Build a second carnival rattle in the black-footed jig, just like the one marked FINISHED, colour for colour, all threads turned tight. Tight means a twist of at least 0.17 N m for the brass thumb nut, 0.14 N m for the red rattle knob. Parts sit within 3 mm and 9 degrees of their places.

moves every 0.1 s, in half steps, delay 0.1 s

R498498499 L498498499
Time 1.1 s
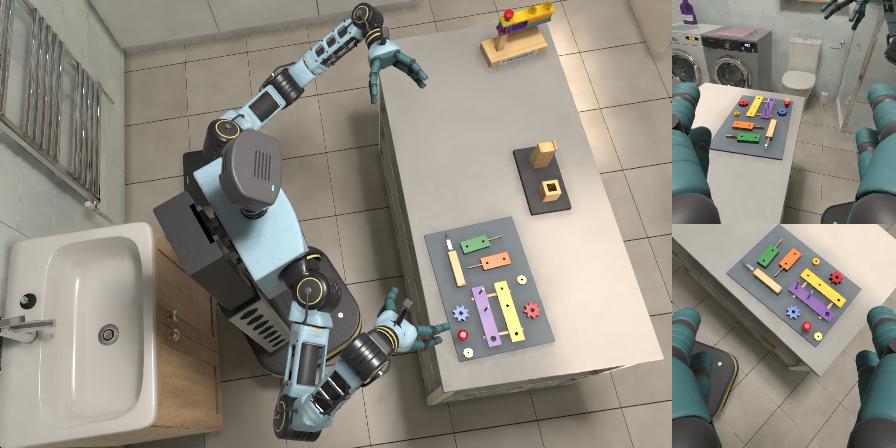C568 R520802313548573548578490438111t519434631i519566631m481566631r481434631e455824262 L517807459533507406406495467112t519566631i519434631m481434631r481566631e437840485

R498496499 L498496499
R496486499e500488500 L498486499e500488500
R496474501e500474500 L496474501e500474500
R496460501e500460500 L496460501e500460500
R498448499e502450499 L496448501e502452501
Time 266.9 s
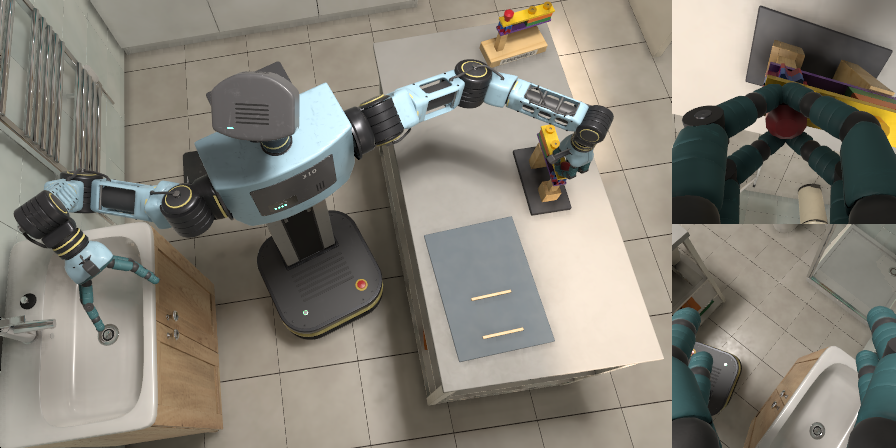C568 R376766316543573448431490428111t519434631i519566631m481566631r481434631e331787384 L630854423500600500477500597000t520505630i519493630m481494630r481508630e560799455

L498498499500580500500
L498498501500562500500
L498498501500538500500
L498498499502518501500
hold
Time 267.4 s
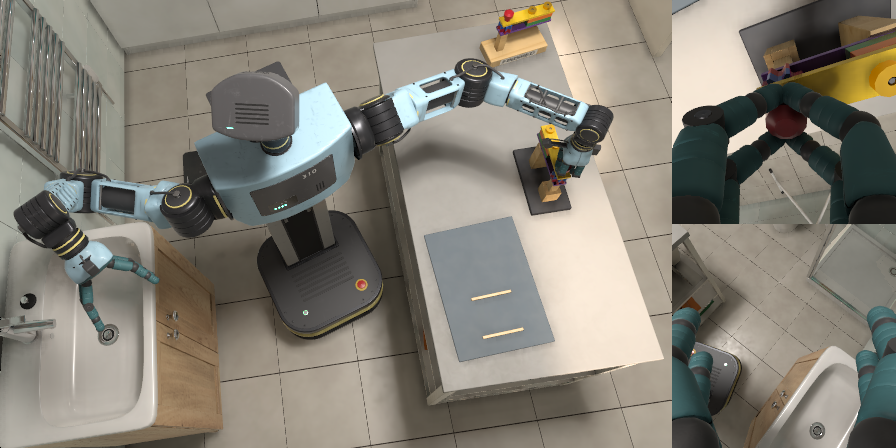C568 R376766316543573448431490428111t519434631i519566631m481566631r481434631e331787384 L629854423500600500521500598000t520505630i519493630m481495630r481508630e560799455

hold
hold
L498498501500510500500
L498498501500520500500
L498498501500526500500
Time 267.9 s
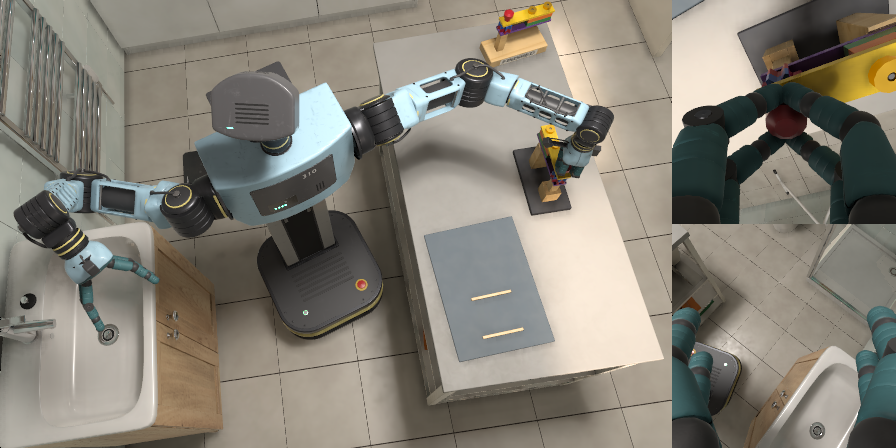C568 R376766316543573448431490428111t519434631i519566631m481566631r481434631e331787384 L630854423500600500526500596000t520505630i519493630m481495630r481508630e560799455

L498498499500526500500e499494502
L498498499500528500500
L498496499500528500500
L498496499500528500500
L498498499500528500500
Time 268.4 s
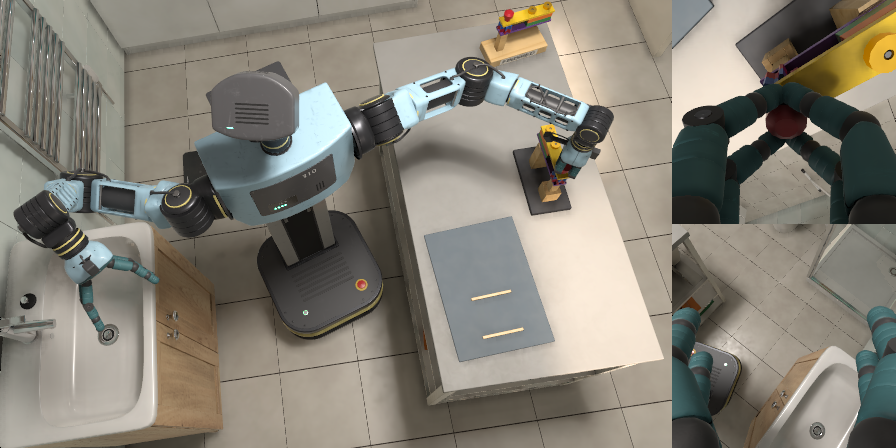C568 R376766316543573448431490428111t519434631i519566631m481566631r481434631e331787385 L629854423500600500546500589000t520505630i519493630m481495630r481508630e560798455

L498498501500528500500
L498498501500528500500
L499498502500526500500
L500498500500526500500
L498498499500528500500
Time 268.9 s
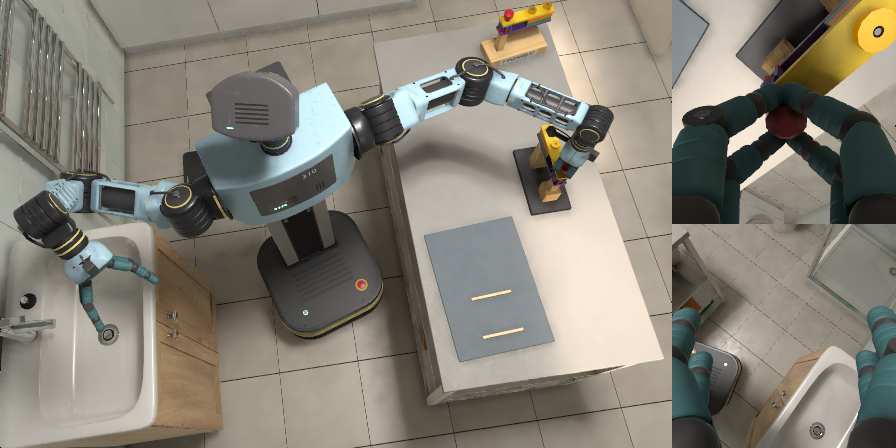C568 R376766316543573448431490428111t519434631i519566631m481566631r481434631e331787385 L629854423500600499564500577000t520505629i519493630m481495630r481508630e560798455

L498498499500528500500
L498498501500528500500
L499496502500528500500
L500496500501528498500
L500496500501528498500
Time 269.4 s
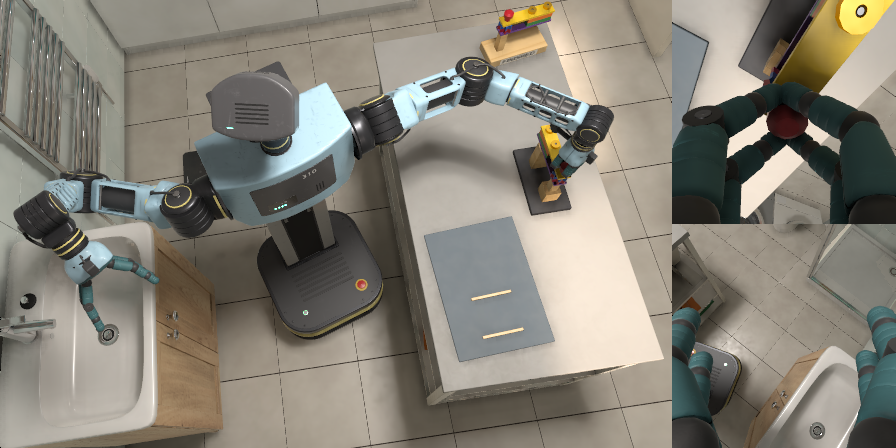C568 R376766316543573448431490428111t519434631i519566631m481566631r481434631e331787385 L629854423500600500579500561000t520504629i519493630m481497629r481508630e560798455

L498498499500522500500
L498498499500516500500
L500498500500512500500
L500498500500510500500e502492501
L500498500500510500500e499492502
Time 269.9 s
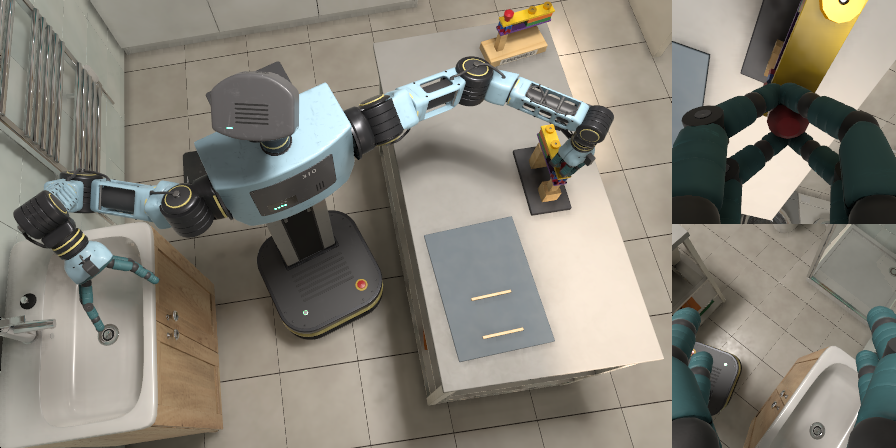C568 R376766316543573448431490428111t519434631i519566631m481566631r481434631e331787385 L629854423500600500586500550000t520503629i519492631m481497629r481508630e560797455

L500498500500510500500i500523487
L499498502501510498500
L500500500500498500500
hold
hold
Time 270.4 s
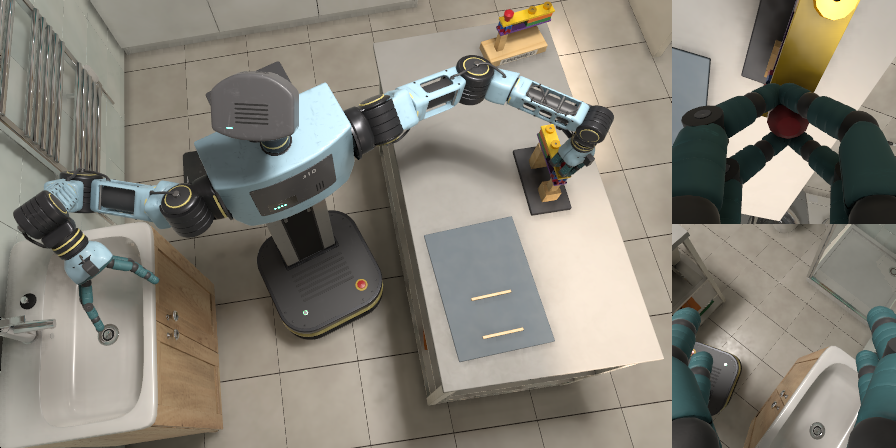C568 R376766316543573448431490428111t519434631i519566631m481566631r481434631e331787385 L629854423500600500587500549000t520503629i519492631m481498629r481508630e561796455

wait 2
Lt499490495i500522488m500516490r500480489
Lt499497498i500513493m500507495r500488494
Lt499508501i500498498m500493500r500501499
Lt499514502i500490500m500485502r500509501
Lt499515502i500489501m500484502r500510501
Lt499515503i500490501m500488502r500510501
Li500496501m500495501r500506501
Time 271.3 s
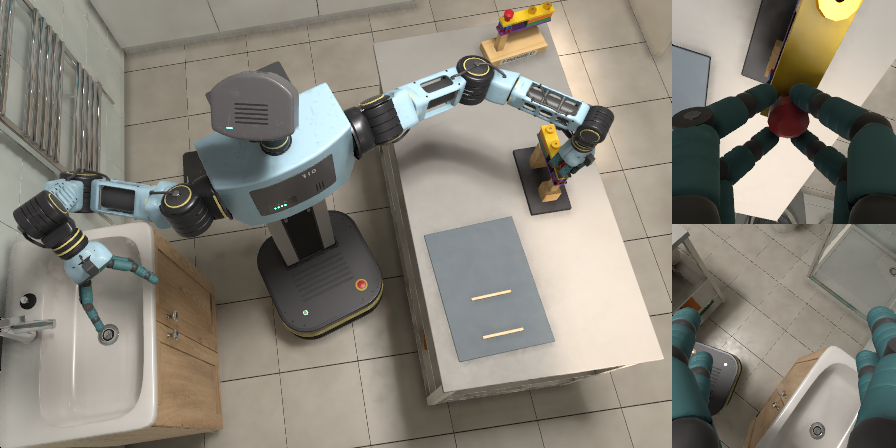C568 R376766316543573448431490428111t519434631i519566631m481566631r481434631e331787385 L629854423500600500587500549017t519517630i519484631m481484631r481516631e561796455

L498498499t500501500m500499500r500501500
Lt500497500i500501500m500501500r500499500
Lr500498500
hold
hold
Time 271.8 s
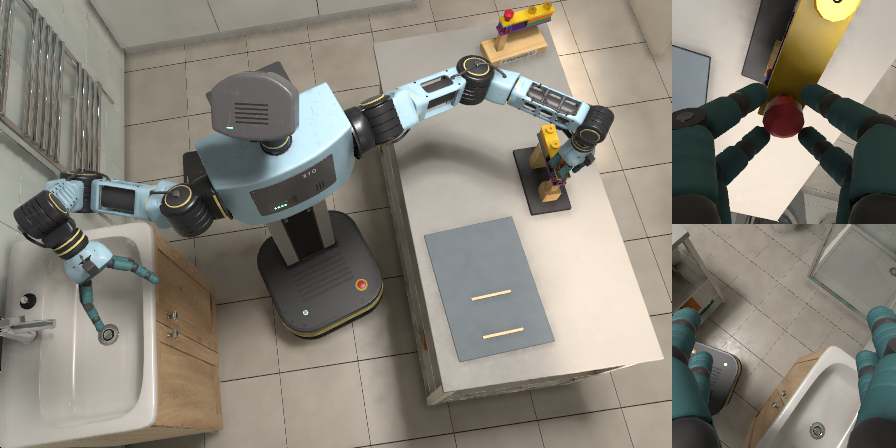C568 R376766316543573448431490428111t519434631i519566631m481566631r481434631e331787385 L629854423499600500587501549020t518518631i519482631m481482631r481518631e561796455

hold
L498498499500494500500
L498498499500484500500
L498498499500464500500
L500500500500440500500
L500500500500416500500
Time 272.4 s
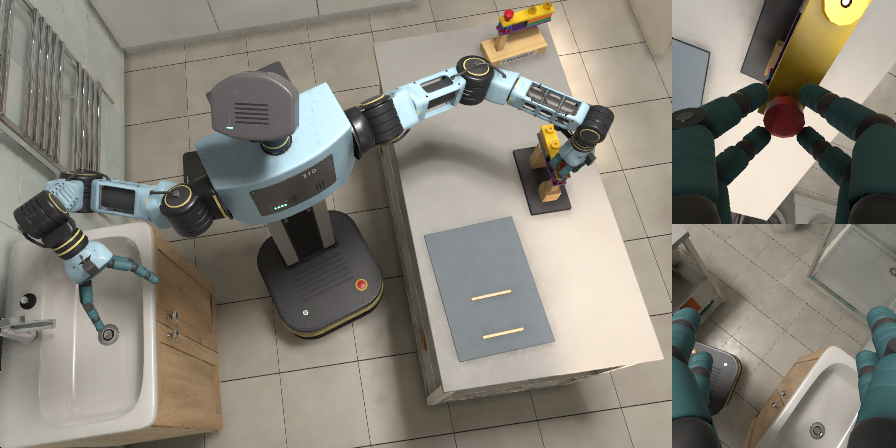C568 R376766316543573448431490428111t519434631i519566631m481566631r481434631e331787385 L629854423499600500579501561020t518518631i519482631m481482631r481518631e560797455

L498500499500400500500
L498500499500392500500e498504501
L498498499500388500500
L498498499500388500500
L498498499500390500500
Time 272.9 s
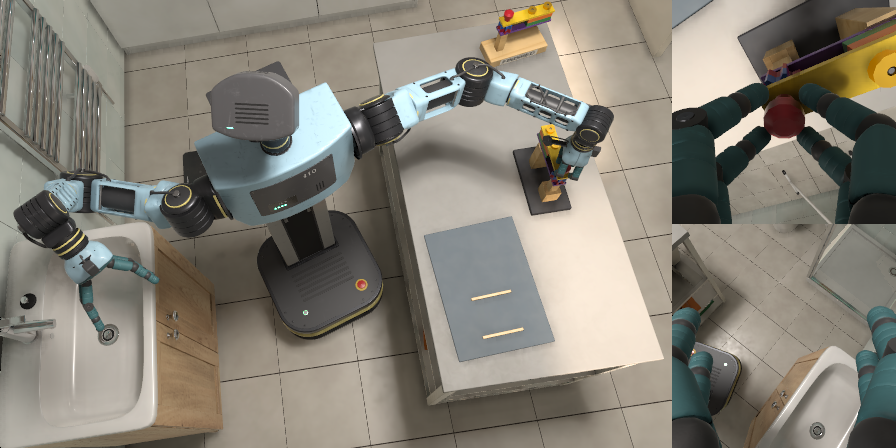C568 R376766316543573448431490428111t519434631i519566631m481566631r481434631e331787384 L629854423500600499511501599020t518518631i519482631m481482631r481518631e560799455

L498500499500404500500
L500500500500422500500
L500500500500452500500
hold
L498498499
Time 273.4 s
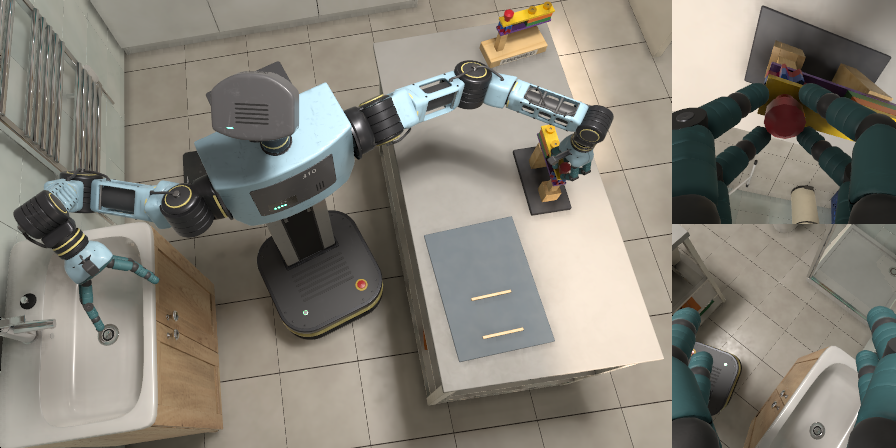C568 R376766316543573448431490428111t519434631i519566631m481566631r481434631e331787384 L629854422500600499452500588020t518518631i519482631m481482631r481518631e560800454

hold
hold
L498498501t500495500i500505500m500505500r500495500
L498496501500502500500
Lt500495500m500505500r500495500
L498498499500504500500t500495500i500505500m500505500r500495500
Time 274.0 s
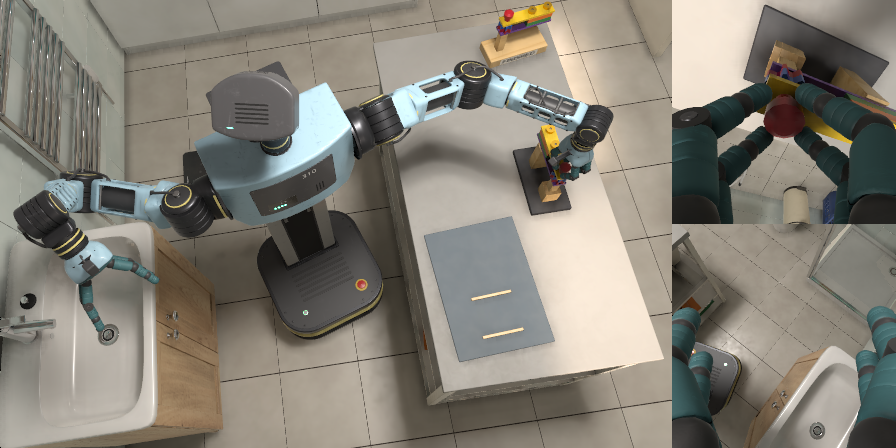C568 R376766316543573448431490428111t519434631i519566631m481566631r481434631e331787384 L629854423500600499452501587012t518514631i519486631m481486631r481514631e560800455

Lt500495500m500505500r500495500
L498500499500504500500t500499500i500505500m500501500r500495500
L498500499500506500500t500496498i500505498m500505498r500494498
L498500499500510500500t500491495i500513493m500515493r500486493
L498500499500514500500t500486493i500521489m500523488r500478488
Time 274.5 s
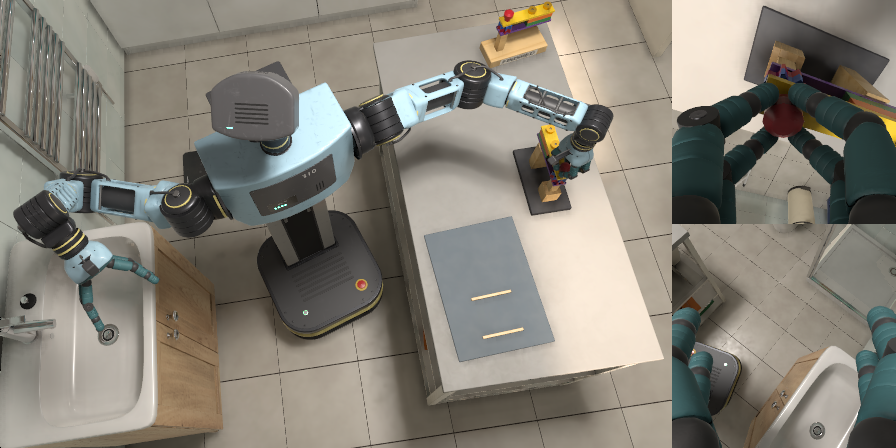C568 R376766316543573448431490428111t519434631i519566631m481566631r481434631e331787384 L629854423500600499455501589004t519509631i519489631m481489631r481510632e560800455

L498498499500518500500t500485493i500522488m500523488r500477487
L498496499500520500500i500520489r500479488
L498496499500520500500
L498496499500514500500i500520489
hold
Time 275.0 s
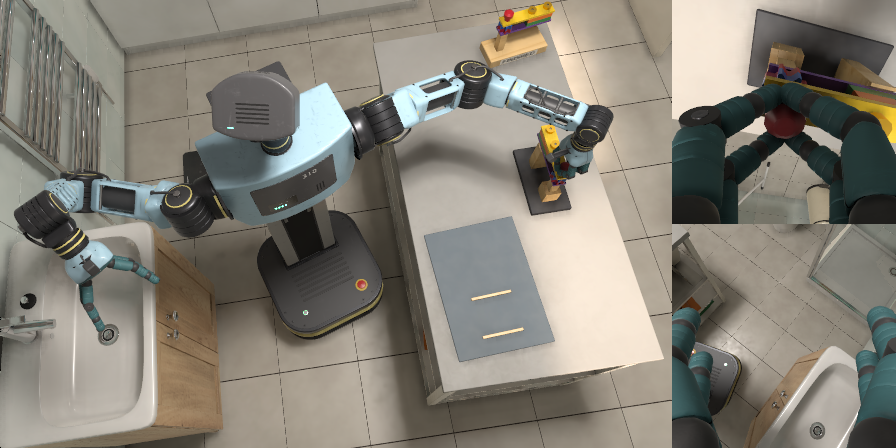C568 R376766316543573448431490428111t519434631i519566631m481566631r481434631e331787384 L629854423500600499468501595000t520504629i519492629m481494629r481507630e560800455

hold
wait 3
L496494501
hold
hold
hold
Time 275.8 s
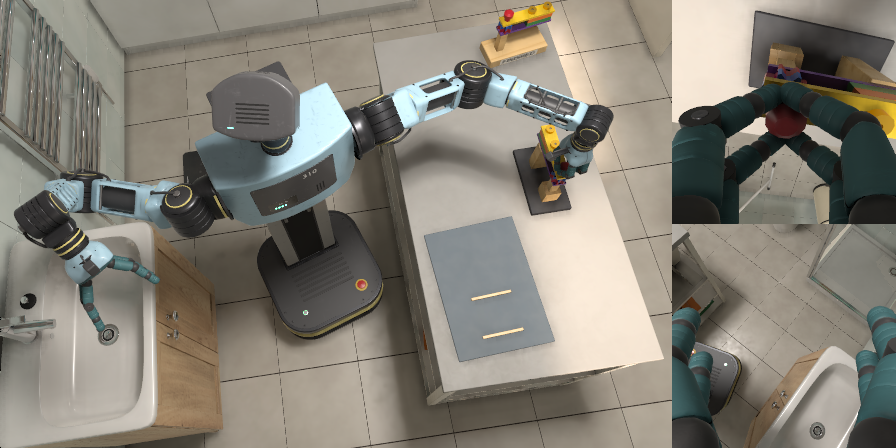C568 R376766316543573448431490428111t519434631i519566631m481566631r481434631e331787384 L629854423500600499469501595000t520504629i519492629m481495629r481507630e560800455

L498494501500510500500
L498494501500520500500e501490502
L498494499501526498500
L496496499501528498500
L496496499500528500500
L498496501500528500500
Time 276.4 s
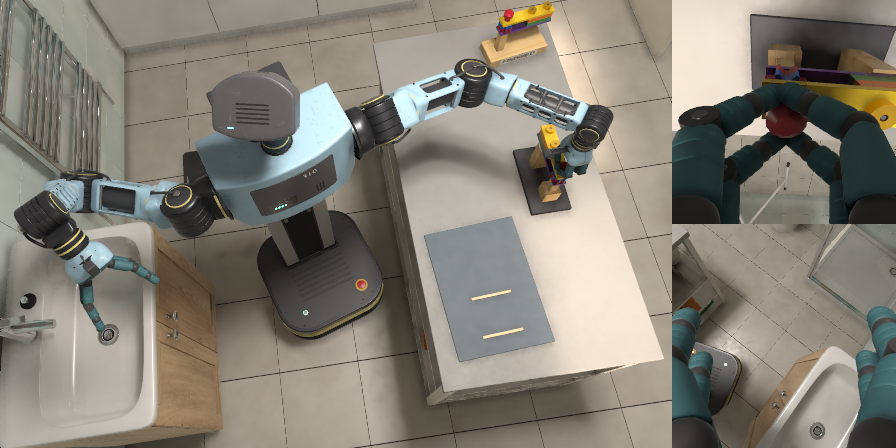C568 R376766316543573448431490428111t519434631i519566631m481566631r481434631e331787385 L629854423500600499484501599000t520503628i519492630m481496629r481507630e560799455

L498498499500492500500
hold
hold
Lt498490495i500521489m500517490r500478488
hold
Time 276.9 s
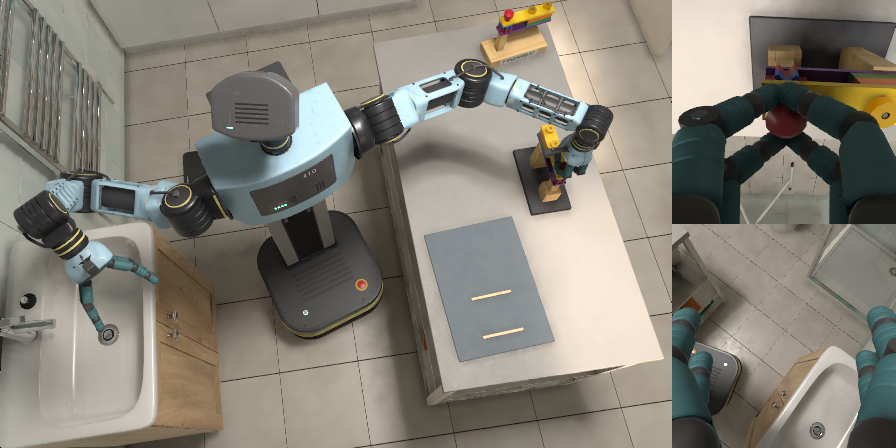C568 R376766316543573448431490428111t519434631i519566631m481566631r481434631e331787385 L629854423500600499483501599000t521503628i519492630m481496629r481507630e560799455

hold
L498496499500516500500
L498496501500530500500
L498496501501536498500
L498498499501532498500i500522488
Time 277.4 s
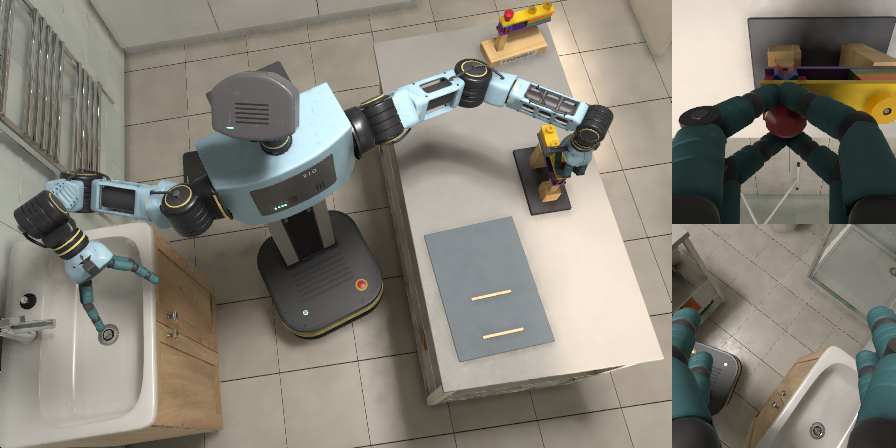C568 R376766316543573448431490428111t519434631i519566631m481566631r481434631e331787385 L629854423500600499494501600000t520502628i519491630m481497629r481508630e560799455

L498498499500520500500m500517490
L498498501500510500500
hold
hold
Lm500516490
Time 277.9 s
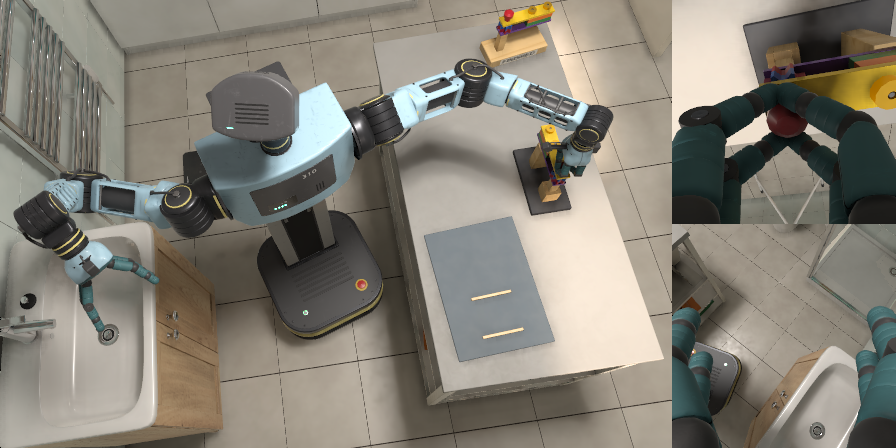C568 R376766316543573448431490428111t519434631i519566631m481566631r481434631e331787385 L629854422500600499505501600000t520502628i519491630m481497629r481508630e560799455

Lt499497498i500515492m500509494r500485492
Lt499508501i500502498m500496500r500499498
Lt499515503i500492501m500486503r500509501
Lt498516503i500491501m500485503r500510501
Lt498516503m500485502r500510501
L498498501m500494501
Lt499501500m500499500r500502500
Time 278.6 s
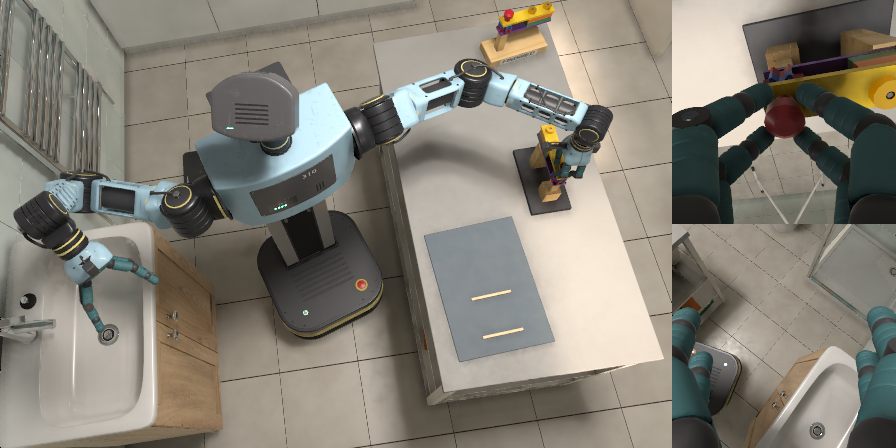C568 R376766316543573448431490428111t519434631i519566631m481566631r481434631e331787385 L629854423500600499506501600020t519520631i519483631m481481631r481518631e560799455

Lt500498500r500499500
Lt500497500
hold
hold
hold
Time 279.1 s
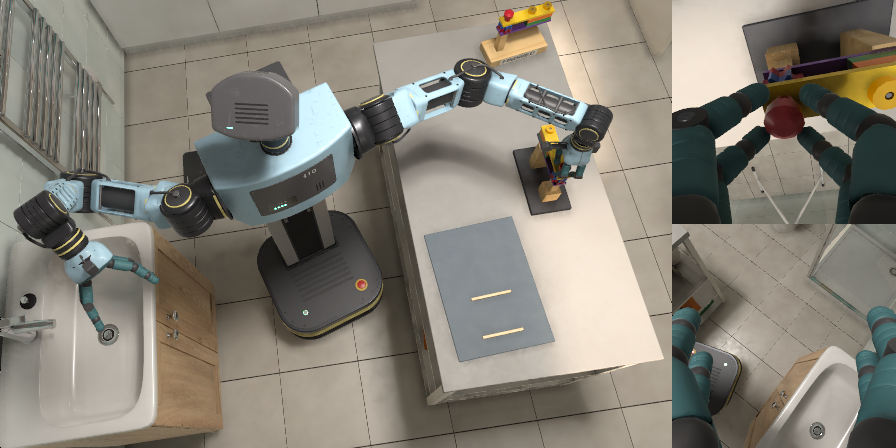C568 R376766316543573448431490428111t519434631i519566631m481566631r481434631e331787385 L629854423500600499506501600020t519518631i519482631m481482631r481518631e560799455

hold
hold
L500502500
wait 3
L501498498t500495500i500505500m500505500r500495500
L501496498500502500500
Lt500495500i500505500m500505500r500495500
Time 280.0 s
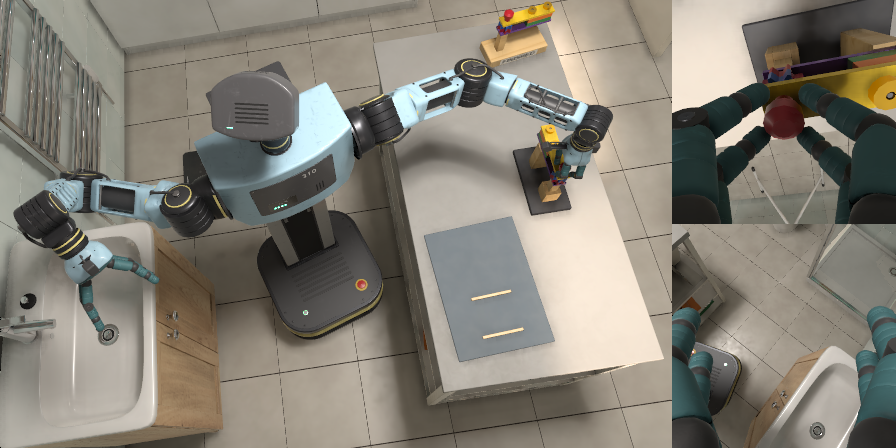C568 R376766316543573448431490428111t519434631i519566631m481566631r481434631e331787385 L629854423500600499506501600015t519515631i519484631m481484631r481516631e560799455

L500498500500502500500t500494500i500505500m500505500r500495500
L500498500500502500500t500494500i500505500m500505500r500495500
L498498499500504500500t500500499i500505500m500506500r500494500
L498498499500506500500t500496498i500505498m500506498r500495498
L498500499500510500500t500490495i500513493m500514493r500486493
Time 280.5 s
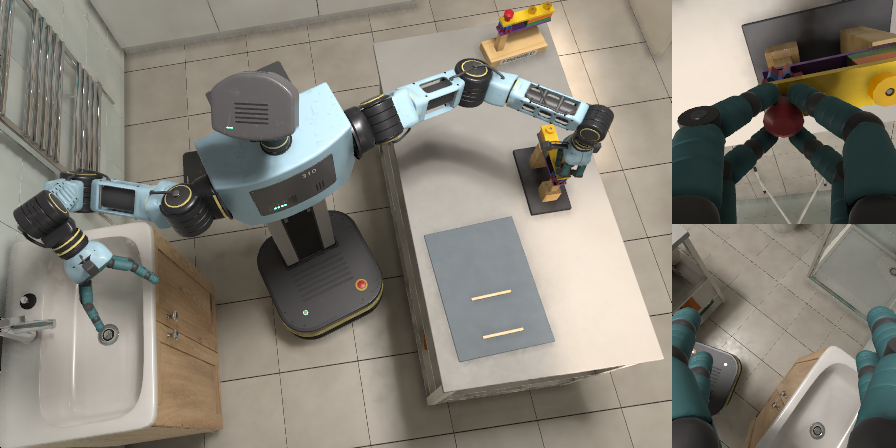C568 R376766316543573448431490428111t519434631i519566631m481566631r481434631e331787385 L629854423500600499508501600005t519511631i519490632m481489632r481511632e560799455

L498500499500514500500t500488495i500516491m500517491r500483491
L498498499500518500500
L498498499500522500500t499491496i500514493r500484492
L498496499500522500500
hold
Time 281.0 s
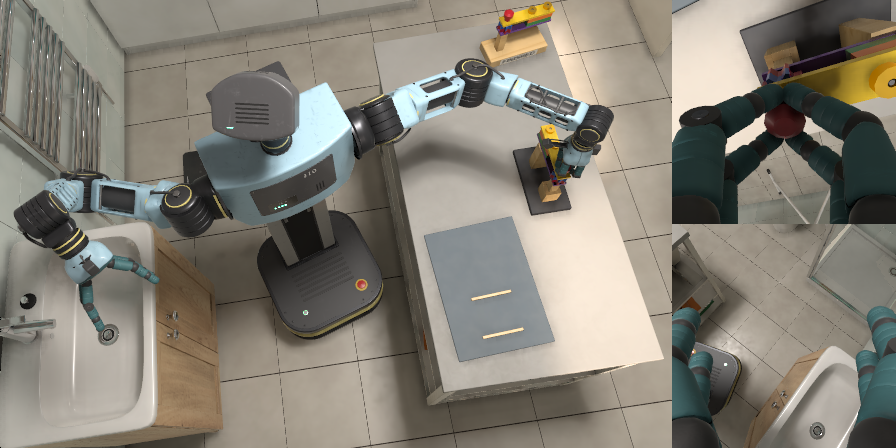C568 R376766316543573448431490428111t519434631i519566631m481566631r481434631e331787385 L629854423500600499521501598000t520506629i519492630m481493630r481508630e560799455

Lt499491496i500516492m500516492r500483492
Lt499490495i500519490m500518490r500481490
Lt499488494i500521489m500520489r500479488
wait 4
L498494501
hold
hold
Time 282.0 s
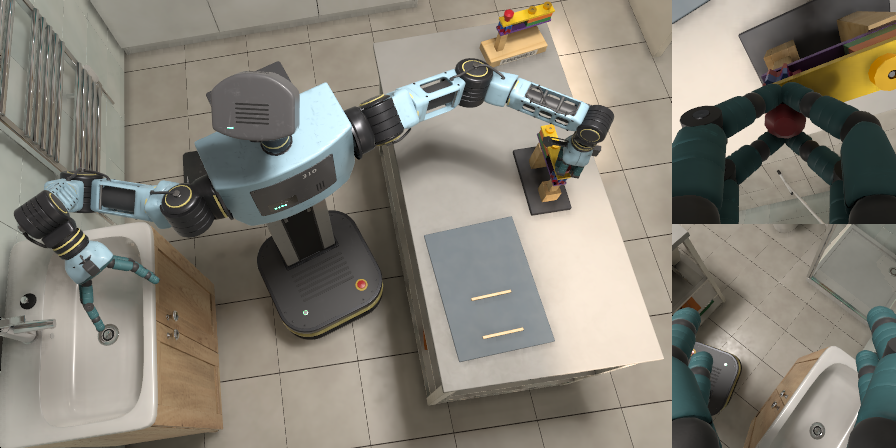C568 R376766316543573448431490428111t519434631i519566631m481566631r481434631e331787385 L629854423500600499525501597000t520505629i519492630m481494630r481508630e560799455

L498496499
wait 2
L498496499501510498500
L498496499500520500500
L498496499500526500500
L498496501500528500500
